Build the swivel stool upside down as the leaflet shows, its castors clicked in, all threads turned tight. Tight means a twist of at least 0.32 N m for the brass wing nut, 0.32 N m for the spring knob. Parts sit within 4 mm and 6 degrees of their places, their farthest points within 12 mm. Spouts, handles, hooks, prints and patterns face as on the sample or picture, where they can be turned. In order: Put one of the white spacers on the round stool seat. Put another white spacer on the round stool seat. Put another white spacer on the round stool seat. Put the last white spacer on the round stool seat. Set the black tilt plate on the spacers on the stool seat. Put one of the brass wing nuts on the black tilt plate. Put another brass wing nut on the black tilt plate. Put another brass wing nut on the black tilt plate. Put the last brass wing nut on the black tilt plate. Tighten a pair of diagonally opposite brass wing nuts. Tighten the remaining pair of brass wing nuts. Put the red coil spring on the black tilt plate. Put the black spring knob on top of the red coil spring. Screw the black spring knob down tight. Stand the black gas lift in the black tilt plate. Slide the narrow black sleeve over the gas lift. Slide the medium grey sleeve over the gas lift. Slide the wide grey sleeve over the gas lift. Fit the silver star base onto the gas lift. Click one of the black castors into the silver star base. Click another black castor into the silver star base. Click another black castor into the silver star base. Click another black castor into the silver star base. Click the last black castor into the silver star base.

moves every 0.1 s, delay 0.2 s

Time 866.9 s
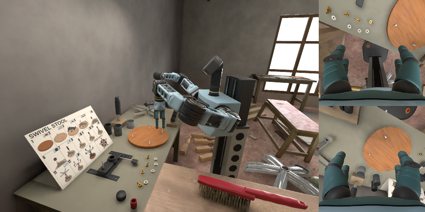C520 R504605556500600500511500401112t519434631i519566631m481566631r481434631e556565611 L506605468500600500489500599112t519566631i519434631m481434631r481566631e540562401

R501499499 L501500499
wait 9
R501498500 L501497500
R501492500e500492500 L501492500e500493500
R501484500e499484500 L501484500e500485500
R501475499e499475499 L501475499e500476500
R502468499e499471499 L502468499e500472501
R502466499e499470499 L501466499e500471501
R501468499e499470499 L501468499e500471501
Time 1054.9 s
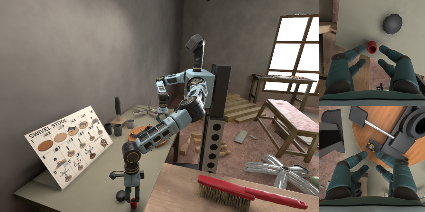C520 R513642543500600500401500513017t519483631i519516631m481517631r481484631e510573618 L480652379501600500489500599030t518523631i519477631m481477631r481523631e541562410

hold
hold
L501498502
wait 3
L501503501
L500508501500500501500
L500515501
L500518501
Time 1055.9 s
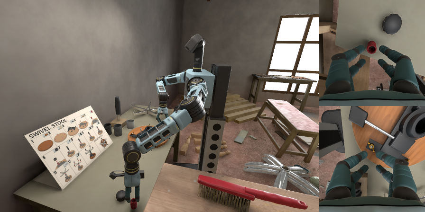C520 R513642543500600500401500513017t519483631i519516631m481517631r481484631e510573618 L480652380500600500489500599030t518523631i519477631m481477631r481523631e541562410

L501518501
L501515502t500494500i500505500m500505500r500495500
L502512501
L501509501t500494500i500505500m500505500r500495500
L501506500t500494500i500505500m500505500r500495500
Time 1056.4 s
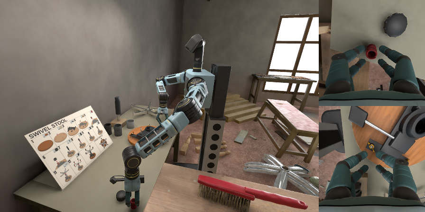C520 R513642543500600500401500513017t519483631i519516631m481517631r481484631e510573618 L479659380500600500489500599028t518522631i519478631m481478631r481522631e538565411

Lt500494500i500505500m500505500r500495500
L501500501t500494500i500505500m500505500r500495500
Lt500494500i500505500m500505500r500495500
Lt500494500i500505500m500505500r500495500
Lt500499500i500505500m500501500r500495500
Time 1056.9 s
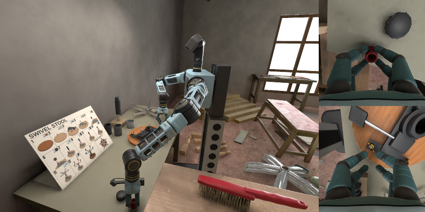C520 R513642543500600500401500513017t519483631i519516631m481517631r481484631e510573618 L479662380500600500489500599010t518512631i519486631m481485631r481515631e537566412

R498498502 Li500501500r500495500
R494496505 Lt500496498i500503498m500504498r500497498
R485492512 L501496501t500492497i500508496m500510496r500493496
R474488519 L501491501t500489496i500513494m500515494r500488494
R461484527 L501484504t500491496
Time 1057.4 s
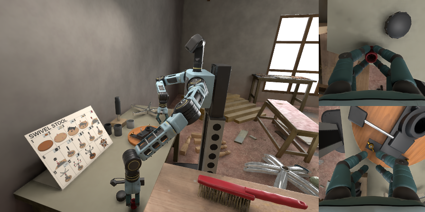C520 R512641543500600500401500513017t519483631i519516631m481517631r481484631e511573619 L479662380500600500489500599004t518509632i519489631m481487631r481510632e537566412

R451482535 L501479510
R443483540 L502474520t500495497i500509496m500509496r500491496
R439485543 L503469532t499494497i500511495m500509496r500491496
R441490542 L504464545r500490495
R445496539 L505460557
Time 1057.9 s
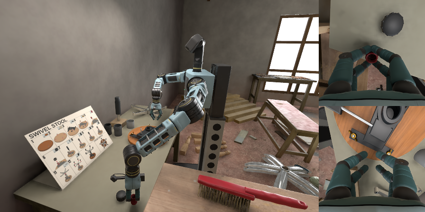C520 R497636554500600500401500513017t519483631i519516631m481517631r481484631e514567628 L480656382500600500489500599000t519504630i519492630m481493630r481507630e541563410

R456502532 L505458566m500509496
R468505524 L505458571
R481505515 L505464572
R491503508 L505472569
L505483559
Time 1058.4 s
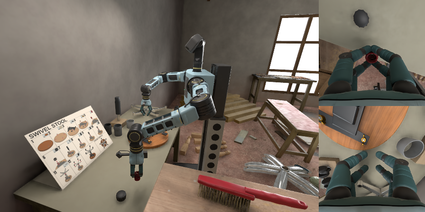C520 R477634568501600500401501513017t519483631i519516631m481517631r481484631e517565632 L481642404499600500489500599000t519504630i519492630m481494629r481506629e553558406

L504493545
L503499530
hold
hold
hold
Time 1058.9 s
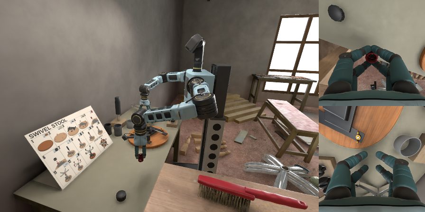C520 R474635570500600500401500513017t519483631i519516631m481517631r481484631e517565632 L483635425499600500489500599000t519504630i519492630m481494629r481506629e554557406

R501500501
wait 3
L501499501
hold
R500500501
hold
hold
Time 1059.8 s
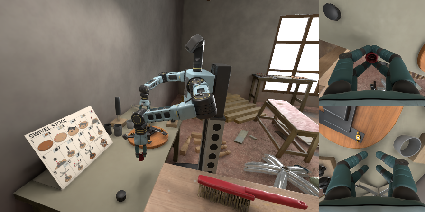C520 R474635570500600500401500513017t519483631i519516631m481517631r481484631e517565632 L483635427500600500489500599000t519504630i519492630m481494629r481506629e553557406

hold
B501501500
B507506500
B518515501
B530525501
B539531502
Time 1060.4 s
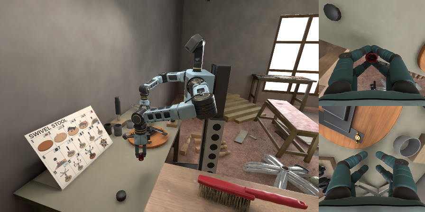C520 R473635570500600500401500513017t519483631i519516631m481517631r481484631e515565631 L482635426499600500489500599000t519504630i519492630m481494629r481506629e552557406

B542533502
B538531502
B530525501
B518514501
hold
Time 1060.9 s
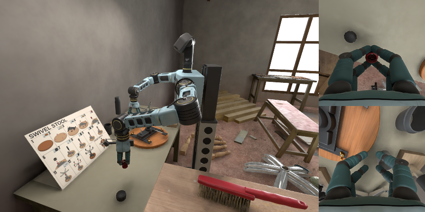C520 R452636555500600500401500513017t519483631i519516631m481517631r481484631e495565617 L462636411500600500489500599000t519504630i519492630m481494629r481506629e533557392

hold
hold
hold
hold
hold
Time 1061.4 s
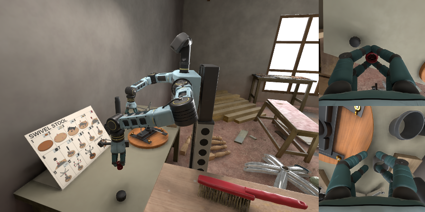C520 R449635552500600500401500512017t519483631i519516631m481517631r481484631e490565615 L459634409499600500488500599000t519504630i519492630m481494629r481506629e529557389

hold
hold
hold
hold
hold
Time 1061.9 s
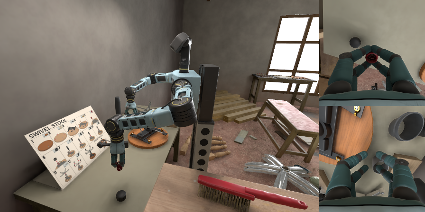C520 R448635552500600500401500512017t519483631i519516631m481517631r481484631e490565614 L458635408500600500488500599000t519504630i519492630m481494629r481506629e529557389

L502497507
L503495515
L505491531
L507488546
L509485561
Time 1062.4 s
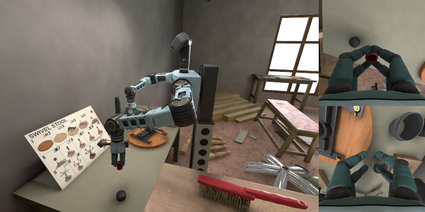C520 R448635552500600500401500512017t519483631i519516631m481517631r481484631e490565614 L458635410500600500488500599000t519504630i519492630m481494629r481506629e529557389

L511483572
L512483578
L512483581
L512484581
L512485581e446506520
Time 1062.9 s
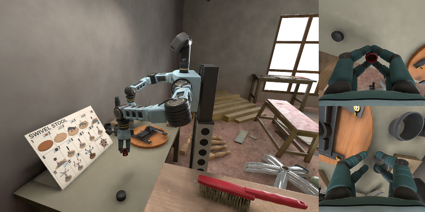C520 R448635552500600500401500512017t519483631i519516631m481517631r481484631e490565614 L462630433499600500488500599000t519504630i519492630m481494629r481506629e523558390

L512486582
L513487582
L513489582
L513490582501501500500
L513493582
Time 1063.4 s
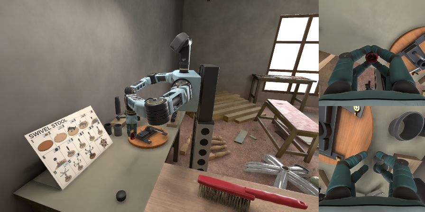C520 R448635552500600500401500512017t519483631i519516631m481517631r481484631e490565614 L466624465500600500488500599000t519504630i519492630m481494629r481506629e502561398

L513495582e445506567
L512498576
L511501569
L509503553
L507504537
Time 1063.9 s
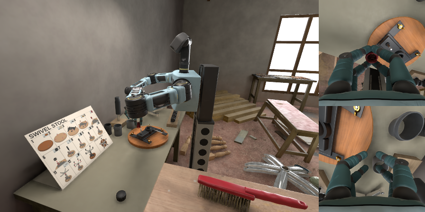C520 R448635552500600500401500512017t519483631i519516631m481517631r481484631e490565614 L471621497500600499489500599000t519504630i519492630m481494629r481505629e479564421

L505505520
L504506509
L503506503
L503505501
L502504500
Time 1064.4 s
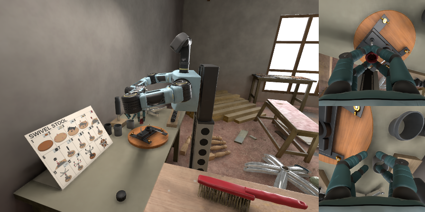C520 R448636552500600500401500512017t519483631i519516631m481517631r481484631e490565614 L474623512500600500489500599000t519504630i519492630m481494629r481505629e473566436

L502502500
hold
hold
hold
hold
L501500498
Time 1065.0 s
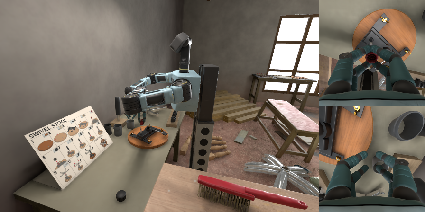C520 R448636552500600500401500512017t519483631i519516631m481517631r481484631e490565614 L475625512500600500489500599000t519504630i519492630m481494629r481505629e473567436

hold
L502500498
hold
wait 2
L498505499
L495510499
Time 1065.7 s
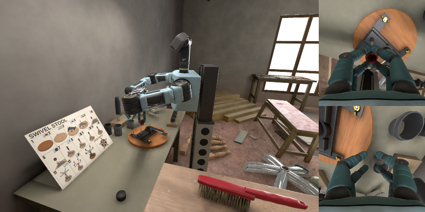C520 R448636552500600500401500512017t519483631i519516631m481517631r481484631e490565614 L475625512500600500489500599000t519504630i519492630m481494629r481505629e473567435

L494515499
L495518499
L498522499
L499525499500500500500
L501529499
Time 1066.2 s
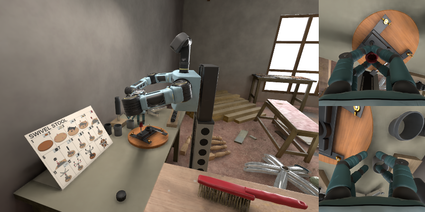C520 R448636552500600500401500512017t519483631i519516631m481517631r481484631e490565614 L473630511500600500489500599000t519504630i519492630m481494629r481505629e473568435

L501531500
L501529500
L501523500
L501515499
hold
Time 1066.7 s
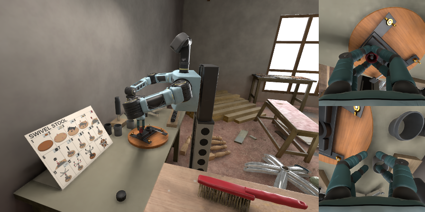C520 R448635552500600500401500512017t519483631i519516631m481517631r481484631e490565614 L473642511500600500489500599000t519504630i519492630m481494629r481505629e474573436

L501502500
hold
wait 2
Lr500492496
Lt499499499i500506497m500503498r500497498
Lt499509501i500496500m500493501r500507501
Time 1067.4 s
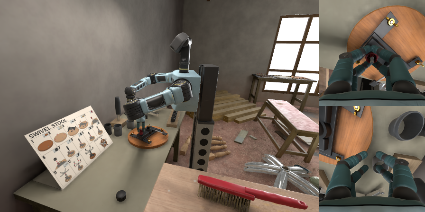C520 R448636552500600500401500512017t519483631i519516631m481517631r481484631e490565614 L473644511500600500489500599000t519504630i519492630m481494629r481505629e475575436

Lt499515501i500489501m500486502r500514502
Lt499515501i500487501m500485502r500514502
Lt499512500i500490501r500513501
Lt500504500i500496500m500496500r500506500
Lt500500501i500499500r500501500
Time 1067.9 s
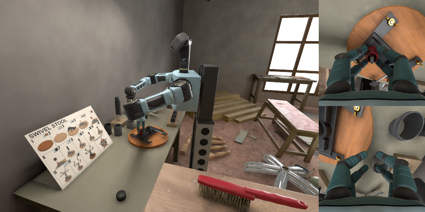C520 R448635552500600500401500512017t519483631i519516631m481517631r481484631e490565614 L473644511500600500489500599021t519519631i519482631m481482631r481518631e475575436

L501499499t500498500
L501494499
L501486500
L501475500
L500467498t500501500i500499500m500499500
L500468485500496500500
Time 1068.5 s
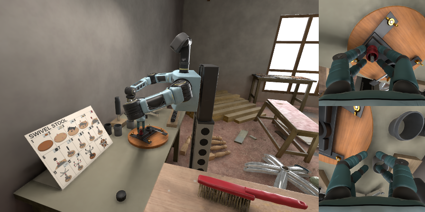C520 R448636552500600500401500512017t519483631i519516631m481517631r481484631e490565614 L473643511500600500489500599025t518520631i519480631m481480631r481521631e475574436

L498474469500492500500t500502500i500498500m500498500r500501500
L498484449499487500500t500501500
L497493434499484500500t500502500i500498500m500498500r500502500
L496499424499482500500r500502500
L496503420500481499500t500502500i500498500m500498500r500503500
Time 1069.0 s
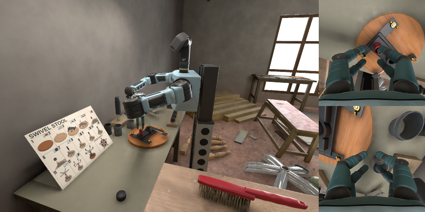C520 R448636552500600500401500512017t519483631i519516631m481517631r481484631e490565614 L472632504500600500482499598028t518522631i519478631m481478631r481521631e477569428

L496506418500480499500r500502500
L496508418499480499500t500502500i500498500m500498500r500502500
L496510418499480500500
L496511418499480500500t500502500i500498500m500498500r500502500
L496512418499480500500
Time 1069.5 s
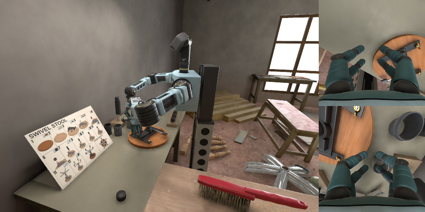C520 R448635552500600500401500512017t519483631i519516631m481517631r481484631e490565614 L469633473500600501458499591033t518524631i519476631m481476631r481524631e497565402

L497514418499481500500t500502500i500498500m500498500r500502500
L496515419499481500500i500498500m500498500r500502500
L496516419499481500500t500502500i500497500m500497500r500503500
L496517420499480500500i500498500m500498500r500502500
L496519420498480500500t500502500i500498500m500498500r500502500
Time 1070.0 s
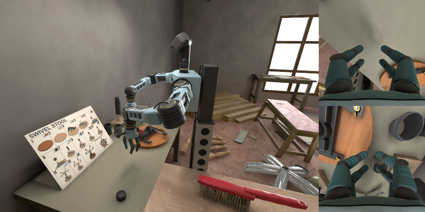C520 R448635552500600500401500512017t519483631i519516631m481517631r481484631e490565614 L467638441500600501435499576038t518527631i519473631m481473631r481527631e520560390

L496522421498480500500
L496524423499481500500t500502500i500498500m500498500r500502500
L497525429499482501500
L497524438499484501500
L498520453499487501500i500499500m500499500r500501500
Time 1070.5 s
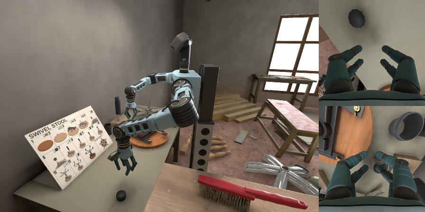C520 R448635552500600500401500512017t519483631i519516631m481517631r481484631e490565614 L464647409501600501417500556042t518529631i519471631m481471631r481529631e529557388

L499515468499491500500
L500510483
L500506494
hold
L501501501
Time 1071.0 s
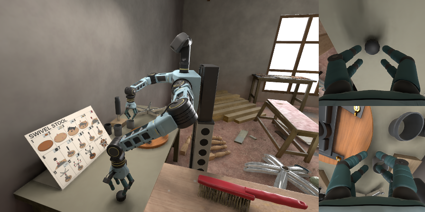C520 R448635552500600500401500512017t519483631i519516631m481517631r481484631e490565614 L463654390501600501409500541044t518530631i519470631m481470631r481530631e528559389

hold
hold
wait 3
L501498502
hold
L500498502
